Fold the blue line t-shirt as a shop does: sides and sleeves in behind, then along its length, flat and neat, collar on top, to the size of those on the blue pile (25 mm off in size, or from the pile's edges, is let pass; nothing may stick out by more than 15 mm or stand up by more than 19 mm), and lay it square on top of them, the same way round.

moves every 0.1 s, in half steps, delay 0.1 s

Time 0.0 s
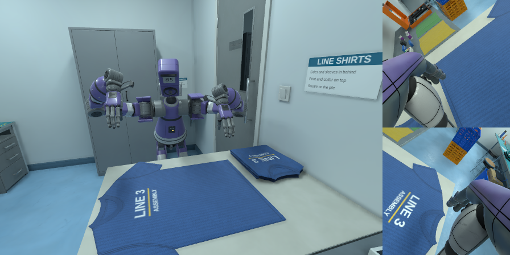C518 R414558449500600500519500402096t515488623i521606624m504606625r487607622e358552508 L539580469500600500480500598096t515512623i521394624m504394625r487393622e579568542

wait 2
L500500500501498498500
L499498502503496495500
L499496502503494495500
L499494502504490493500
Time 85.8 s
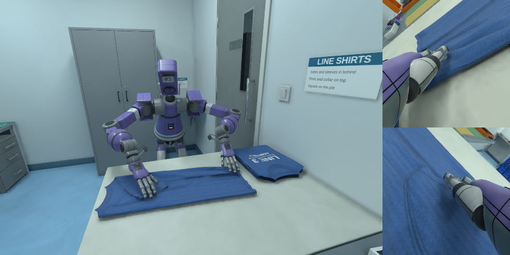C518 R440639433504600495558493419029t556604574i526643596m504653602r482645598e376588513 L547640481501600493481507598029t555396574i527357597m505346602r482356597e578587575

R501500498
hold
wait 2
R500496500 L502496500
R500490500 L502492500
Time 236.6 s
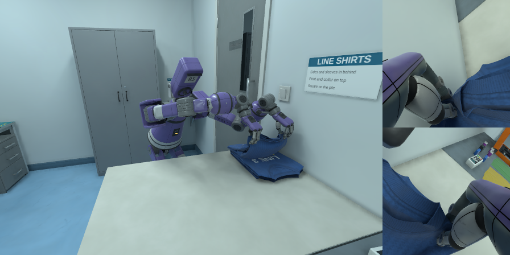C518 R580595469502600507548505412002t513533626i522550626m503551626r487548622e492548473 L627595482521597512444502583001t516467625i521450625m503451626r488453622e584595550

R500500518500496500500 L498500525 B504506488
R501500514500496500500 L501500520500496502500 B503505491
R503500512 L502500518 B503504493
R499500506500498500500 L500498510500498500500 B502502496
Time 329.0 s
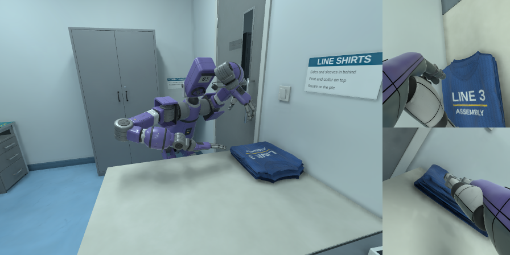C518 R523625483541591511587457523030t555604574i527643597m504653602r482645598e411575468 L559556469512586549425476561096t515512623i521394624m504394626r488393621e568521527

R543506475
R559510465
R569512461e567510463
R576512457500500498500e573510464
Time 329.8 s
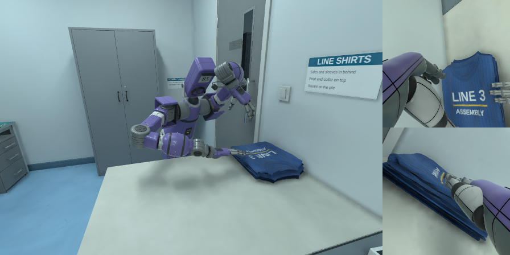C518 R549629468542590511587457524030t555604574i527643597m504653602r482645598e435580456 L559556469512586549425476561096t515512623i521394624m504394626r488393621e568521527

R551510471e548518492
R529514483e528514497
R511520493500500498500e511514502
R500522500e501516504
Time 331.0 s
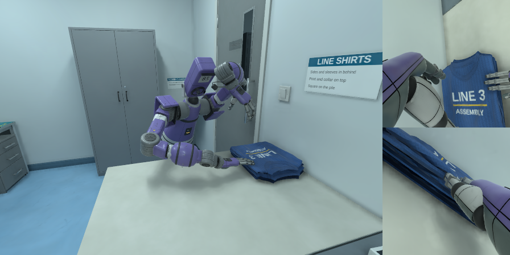C518 R558640463542590511587457524032t555604574i527646594m505655600r482646596e446591456 L559556469512586549425476561096t515512623i521394624m504394626r488393621e568521527

R487522497497500513500m500497504
R486526495497500515500i500495506m500495506r500496504
R485528496497500515500i500493508m500493508r501495506
R487528497i500491511m500491511r501493509
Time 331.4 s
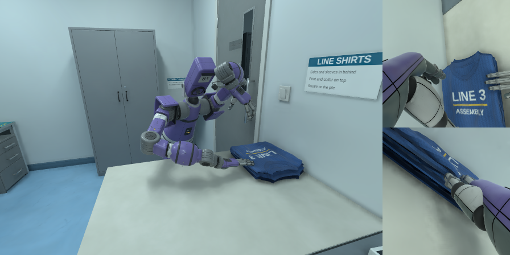C518 R556641462538592509589460524036t555604574i527649589m505659594r482650591e446589456 L559556469512586549424476561096t515512623i521394624m504394626r488393621e568521527

Ri500489513m499489513r500491510
Ri500488514m499487515r500490512
Ri500486516m499486516r500489513
Ri500485516m500485516r501489513
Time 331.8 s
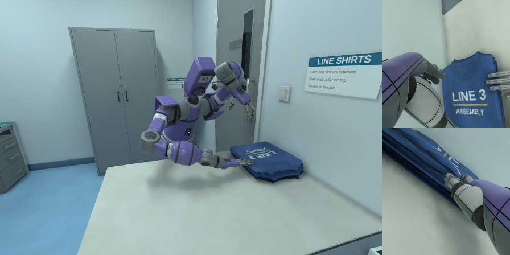C518 R556641462539592509588460525035t555604574i527649590m504659595r482649592e446588455 L559556469512586549424476561096t515512623i521394624m504394626r488393621e568521527

Ri500484517m500484517r501488513
Ri500484517m500484517r501488513
R487532497i500484517m500484517r501488513
Ri500483517m500483517r501488512
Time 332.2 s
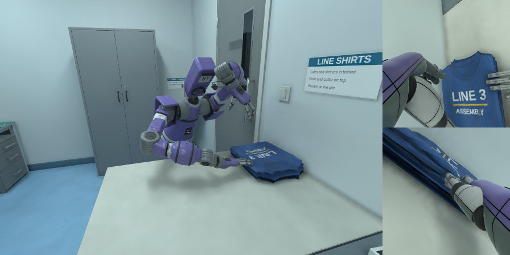C518 R556640462540591509588459524032t555604574i527646593m504656599r482647596e445589456 L559556469512586549424476561096t515512623i521394624m504394626r488393621e568521527

Ri500483517r501488512
R487536497500500516500i500483517m500483517r501488512
Ri500483517
Ri500482517m499483517r500488511
R487536497m499482516
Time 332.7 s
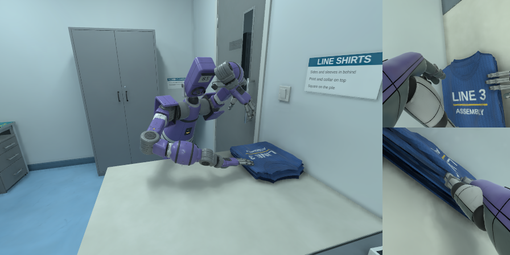C518 R557640462540591509588459524031t555604574i527645595m505655600r483645597e445589456 L559556469512587549425476561096t515512623i521394624m504394626r488393621e568521527

R491530498501500512500i500482516m499482516
R498522500503500505500i500482516
R500516502505500503500
R502510501502500501500r501493507e508498498
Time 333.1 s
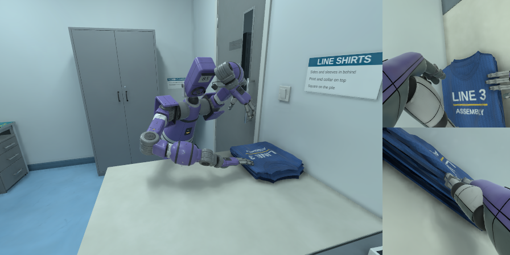C518 R558639463543589510586455523027t555604574i527641600m504650605r482641601e445591456 L559556469512586549425476561096t515512623i521394624m504394626r488393621e568521527

R500502500501500504500i500487510m500489510
R498492499i500490508m500492507r501498503
R495482497i500494505m500495504r500501499
R497474497i500497502m500498502r500503497
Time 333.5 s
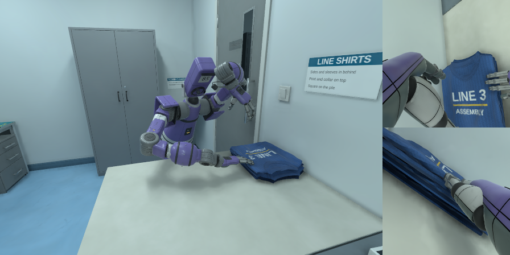C518 R558636463545589512586454523019t555604574i526633607m504643612r483637606e445589456 L559556469512586549425476561096t515512623i521394624m504394626r488393621e568521527

R498470499m500501499r500505494
R500472500i500503498m500506495r500507493
R500484500i500508493m500510490
Ri500509492m500509491
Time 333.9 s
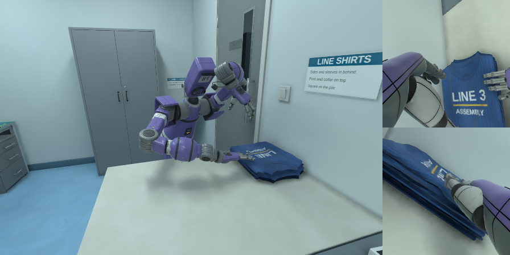C518 R558631463543590511587456523020t556604574i527633607m504645610r483643599e445584455 L559556469512586549425476561096t515512623i521394624m504394626r488393621e568521527

Ri500509492m500506493
R500498500i500506494
R500498502
R498500511
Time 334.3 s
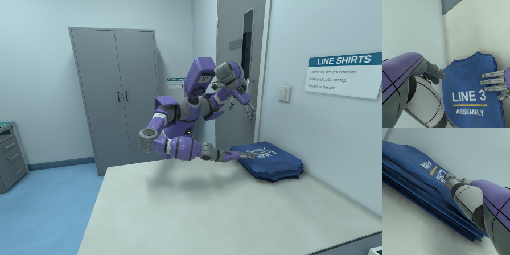C518 R558630463543590511587456523029t555604574i527643598m504653602r483645598e445584455 L559556469512586549425476561096t515512623i521394624m504394626r488393621e568521527

R495502522i500499500
R493502529i500499500
R490502535i500503496e497478497
R490502535e497470495
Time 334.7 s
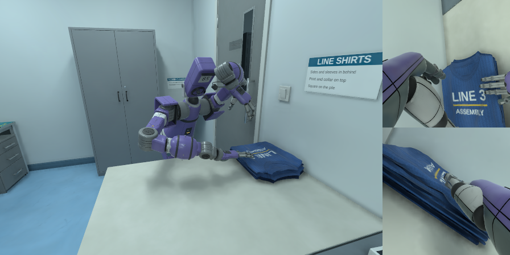C518 R557631468543590511587456523027t555604574i526638603m504653602r483645598e444581454 L559556469512586549425476561096t515512623i521394624m504394626r488393621e568521527

R492502535
R494502532
R494502526e500484498
R496510515e496504501
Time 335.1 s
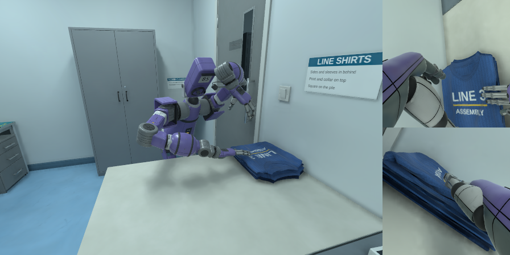C518 R555631474543590511587456523028t555604574i526640601m504653602r483645598e444576453 L559556469512586549425476561096t515512623i521394624m504394626r488393621e568521527

R498518507e499518502
R500522500
R502522500
R500522500
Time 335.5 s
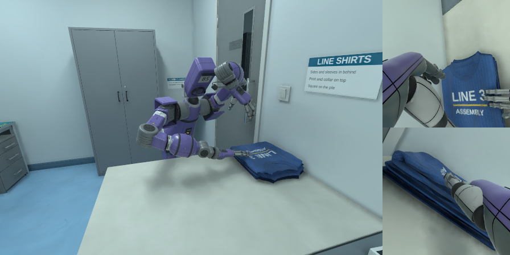C518 R555635476543590511587456523028t555604574i526641601m504653602r483645598e444579454 L559556469512586549425476561096t515512623i521394624m504394626r488393621e568521527

R500522500
R500522500i501503496
R500522500i501500500 L500500500
R496520499499500504500i501500499r499500500
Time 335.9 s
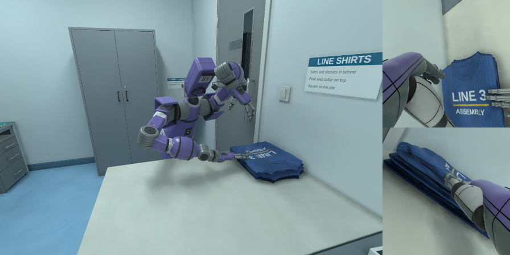C518 R555639476543590511587455523029t555604574i526642599m504653601r483645597e445582454 L559556469512586549425476561096t515512623i521394624m504394626r488393621e568521527

R491522496498500509500i501500498m500500501
R489524497497500513500i501501497e502506501
R486526495497500515500i501500498r499498502e500510502
R486528495498500517500i502499498m500496505r499496504
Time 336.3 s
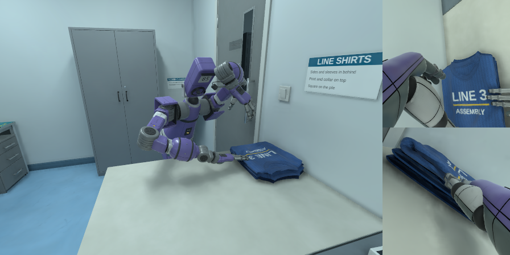C518 R554640476541591510588458523033t555604574i526646594m504657598r483648594e444583455 L559556469512586549425476561096t515512623i521394624m504394626r488393621e568521527

R486532495496500517500m500494507r499495506
R487530497497500515500m500492510r499493509
R489526497i501495505m501490513r499490512
Ri501494507m501487516r500488514
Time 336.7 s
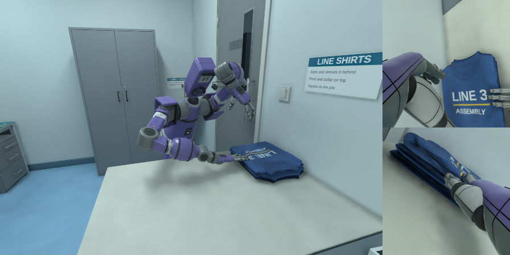C518 R553642475539592509589460524036t555604574i527649587m504661592r482651589e444583454 L559556469512586549424476561096t515512623i521394624m504394626r488393621e568521527

Ri501491511m501486517r500487516
Ri501493510m501485517r500486516
Ri501493510m501483518r500485517
Ri501493510m501482519r500484517
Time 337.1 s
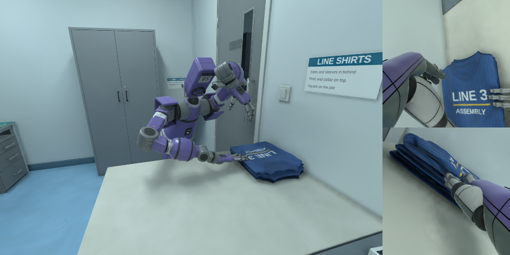C518 R553641475539591509588460524034t555604574i527647590m504659595r482650591e444583454 L559556469512586549424476561096t515512623i521394624m504394626r488393621e568521527

Ri501492511m501482519r500483517
Ri501493509m501481519r500483517
Ri501492510m501480519r500483517
Ri501491510m501480519r500483516
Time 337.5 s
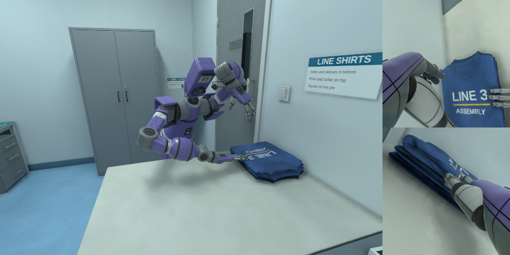C518 R553640475541591509588459524032t555604574i527646594m504656598r482647595e443583454 L559556469512586549425476561096t515512623i521394624m504394626r488393621e568521527

R487534497500500518500i501491510m501480519r500482516
Ri501491510m501480519r500482516
Rm502479519
Ri501491510r500483516
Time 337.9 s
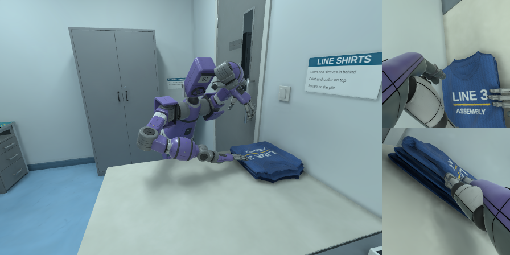C518 R553640475541591509588458524031t555604574i527644596m504655600r482645597e443583455 L559556469512586549425476561096t515512623i521394624m504394626r488393621e568521527

Rm502479519
R487538497500500518500
R491532498501500514500i501491509m502479519
R498524499502500510500i501491509m502479519r500483515
R502516501504498507500
R504510501503498505500r500486512
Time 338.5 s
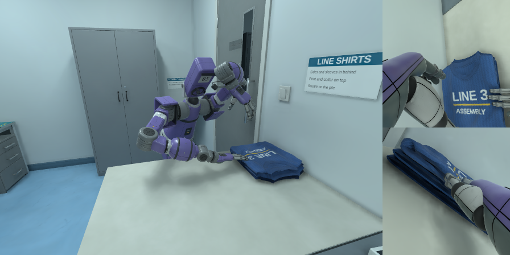C518 R554639476544589510586455524027t555604574i527641600m504650605r482641601e443584455 L559556469512586549425476561096t515512623i521394624m504394626r488393621e568521527

R502504500503500505500i501496504m502485512r500489509
R500496498i501499501m502488509r500492507
R498486499i500501499r500495504
R496476499i500503497m502493505r500498502
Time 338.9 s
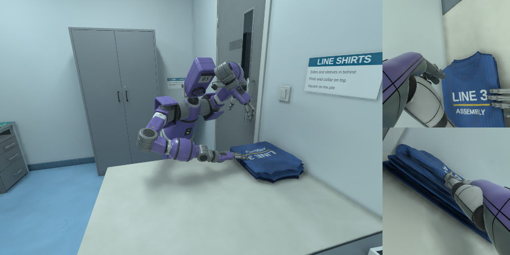C518 R555637476546588511585453523021t555604574i527637604m504644612r482636607e443584455 L559556469512586549425476561096t515512623i521394624m504394626r488393621e568521527

R495472497i499505494m502497502r500502498
R500472498i499505494r500505496
R500482500m500505496r500509491
Ri500502498m498509493r500508492
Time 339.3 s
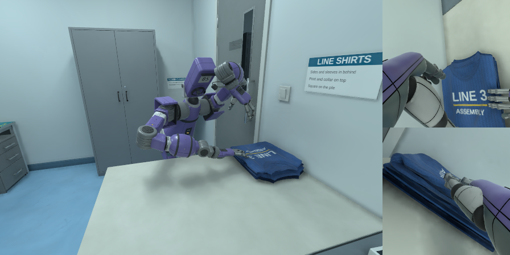C518 R555631476543590511587456523022t556604574i527642598m506639615r482637606e442580454 L559556469512586549425476561096t515512623i521394624m504394626r488393621e568521527

R500498500m498510491r500506493
Rm498510491
Rm499507493
R499500502r500501499
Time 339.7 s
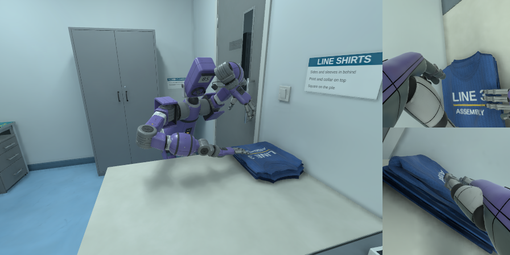C518 R555630476542590511587456523028t555604574i527643597m504651605r482644598e443580454 L559556469512586549425476561096t515512623i521394624m504394626r488393621e568521527

R497502511e502492500
R495502520e502492500
R493502531
R490502535
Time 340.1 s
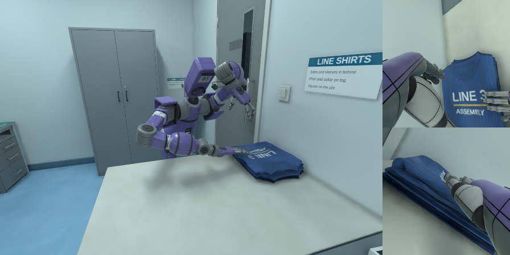C518 R554631478542590511587456523029t555604574i527643597m504653602r482645597e443579454 L559556469512586549425476561096t515512623i521394624m504394626r488393621e568521527

R490500535
R490500533
R491502531
R492504525
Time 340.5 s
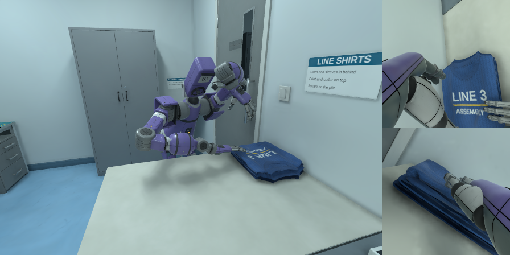C518 R552631486542590511587456523029t555604574i527643597m504653602r482645597e440586456 L559556469512586549425476561096t515512623i521394624m504394626r488393621e568521527

R497510513
R499518504
R500522502
R500524500
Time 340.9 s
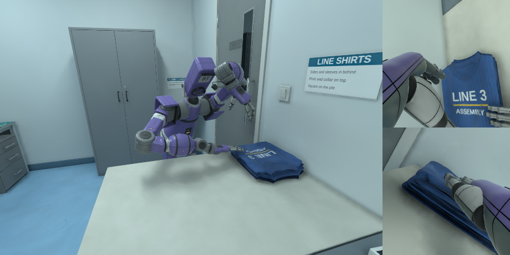C518 R551633489542590511587456523029t555604574i527643597m504653602r482645597e439589457 L559556469512586549425476561096t515512623i521394624m504394626r488393621e568521527

R500524500
R500524500
R500522500
R500522500
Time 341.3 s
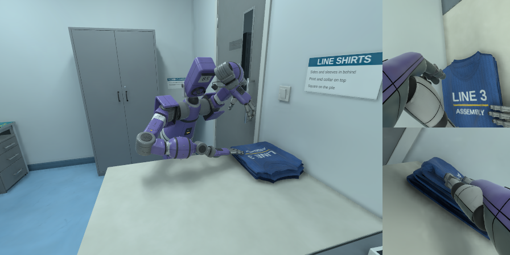C518 R551638489543590511587456523030t555604574i527643597m504653602r482645597e440591458 L559556469512586549425476561096t515512623i521394624m504394626r488393621e568521527

R496520499499500504500
R491518496498500509500
R489520497497500513500r500498502
R486524495496500515500i500497504m501496504r500497504
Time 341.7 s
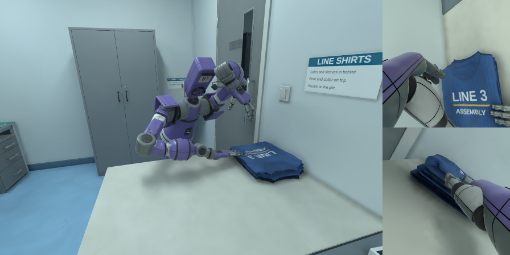C518 R550641489541590511587457524033t555604574i527647593m504657598r482647594e440591458 L559556469512586549424476561096t515512623i521394624m504394626r488393621e568521527

R485528496496500517500i500495507
R485530496498502517500i500493510m501492509r501494508
R487528497i500490513m501490512r501492511
R489528497m501489514r501490513
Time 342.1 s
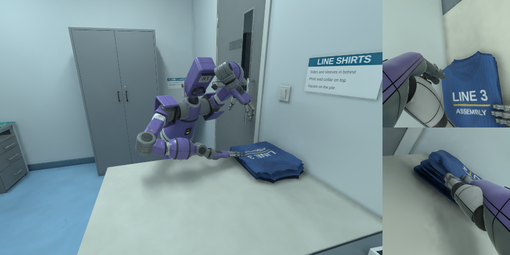C518 R549642488538592509589461524036t555604574i527650588m504660593r482651589e440590457 L559556469512586549424476561096t515512623i521394624m504394626r488393621e568521527

Ri501489514m501487515r501489513
R491530496497500515500i501489513m501486516r501488514
Ri501488513m501485516r501487514
Ri501488513m501485517r501487514
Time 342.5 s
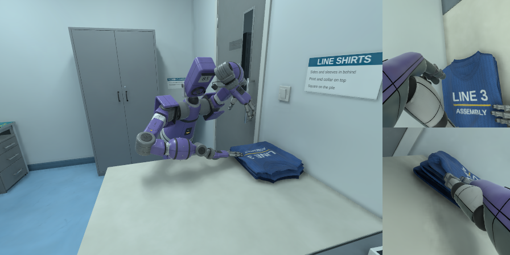C518 R549641488539592509588460525034t555604574i526648591m504658596r482649593e439590457 L559556469512586549425476561096t515512623i521394624m504394626r488393621e568521527

Ri501488513m501484517r501487514
Ri501488512m502484517r501487513
Ri501489511m502483517r501486513
Ri501490510r501486513
Ri502491509m502483517r501486513
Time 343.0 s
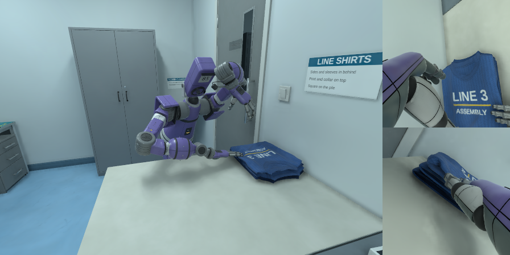C518 R549640488540591510588459525032t555604574i526646594m504656599r482646596e439590457 L559556469512586549425476561096t515512623i521394624m504394626r488393621e568521527

Ri502492507m502482517
Ri502493507
Ri502493506m502481518r501486514
R487536497i502491509m502480518
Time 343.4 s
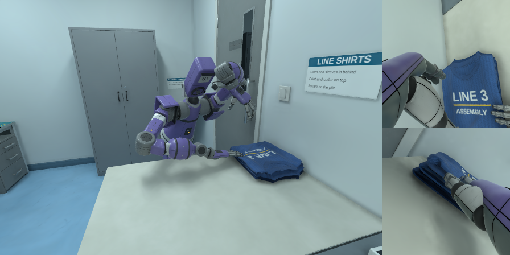C518 R549640488540591509588459525033t555604574i527647592m504656599r483646595e439590457 L559556469512586549425476561096t515512623i521394624m504394626r488393621e568521527

R491528498501502514500i501490510m502479519
R498520500502502508500i501490511r500485515
R504512501503502503500i501490511m502479519r500485514
R507506502502500501500i500490510
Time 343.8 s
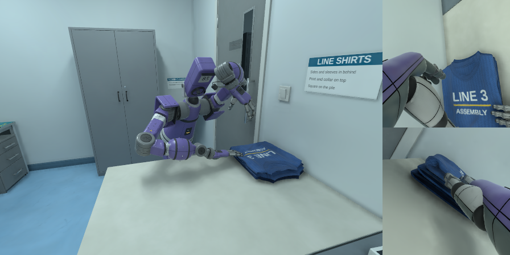C518 R550640488543590510586456524029t555604574i528643596m505652603r483643600e439591458 L559556469512586549425476561096t515512623i521394624m504394626r488393621e568521527

R504500501501500504500
R500494500i500495505m501487510r500493506
R498484500i500499502m501491507r500496503
R498476500i500501499m501494504r499499501
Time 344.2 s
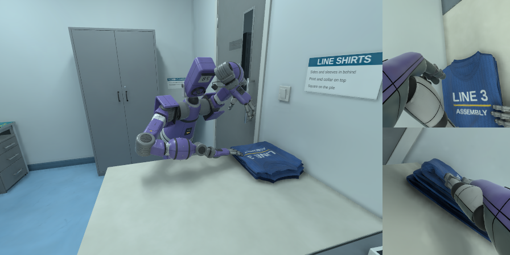C518 R551636489544589511586454523020t555604574i528636604m505642612r483635607e439591458 L559556469512586549425476561096t515512623i521394624m504394626r488393621e568521527

R498472500i499503497m501497502r499502499
R500472500i499506494r499506495
R500480500i499505496m499506496r500508493
Ri500504496m499510492r500506493
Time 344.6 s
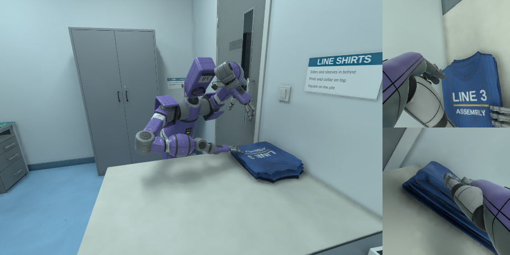C518 R551631489543590511587456523021t556604574i527640600m506639614r482638605e439588457 L559556469512586549425476561096t515512623i521394624m504394626r488393621e568521527

Ri500502498m499510491r500505494
Rm499509491
hold
hold
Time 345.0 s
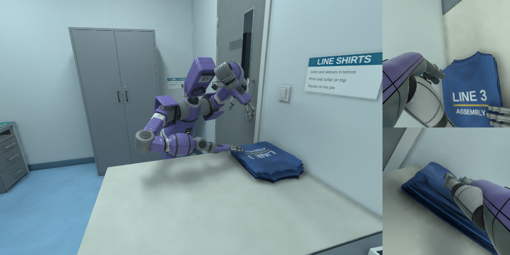C518 R551631489542590511587456523029t555604574i527644597m504653603r482642601e439587457 L559556469512586549425476561096t515512623i521394624m504394626r488393621e568521527

R500500502
R498500511
R497500519
R494500526
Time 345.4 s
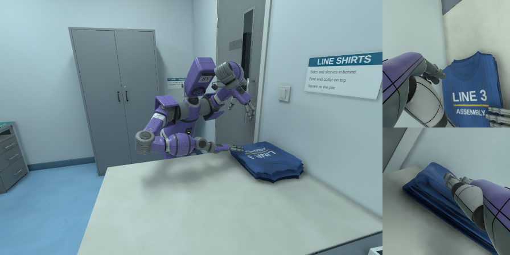C518 R551631491542590511587456523030t555604574i527644597m504653602r482642601e439589457 L559556469512586549425476561096t515512623i521394624m504394626r488393621e568521527

R493500531500498500500
R492500533
R492500533e501512504
R493500531e500510502
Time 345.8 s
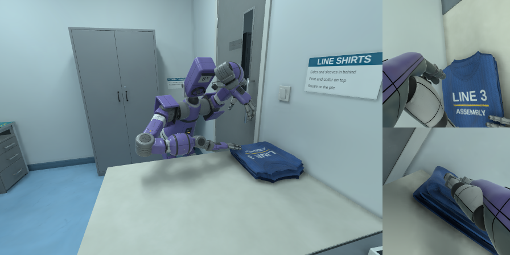C518 R549631497542590511587456524030t555604574i527644597m504653602r482642601e439593458 L559556469512586549425476561096t515512623i521394624m504394626r488393621e568521527

R496502524500498500500e501512504
R497510515e499514504
R499518504
R500522500
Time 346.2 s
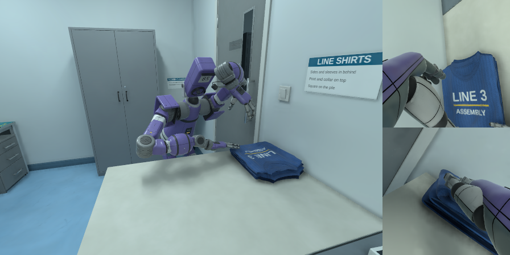C518 R548633501542590512587456525030t555604574i527644597m504653602r482642601e439595459 L559556469512586549425476561096t515512623i521394624m504394626r488393621e568521527

R500522500
R500524500
R500522500
R500522500
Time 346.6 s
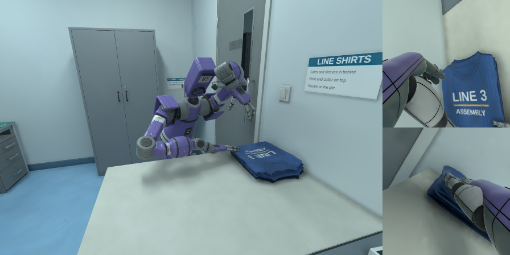C518 R548637501542590512586456525030t555604574i527644597m504653602r482642601e439598460 L559556469512586549425476561096t515512623i521394624m504394626r488393621e568521527

R498522500r500503496
R496520499499500504500r500503496
R491522496498500509500r500503496
R489522497497500513500i500498502r500502496
